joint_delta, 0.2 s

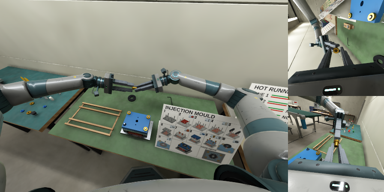R joints 63 42 -75 99 -47 39 -68, 605 -5 1097, 1 95 -30, 100 -1 0, 17. L joints 82 45 -101 99 -16 34 -2, 605 29 1110, -1 -96 -30, 0 30 -96, 39. Torso joints 819. Base. Camera 136 -8 1542, 67 -7 -74, -10 -100 0

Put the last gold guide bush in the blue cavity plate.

R500500500500500500500483 L499496500501499495501500 B500500500
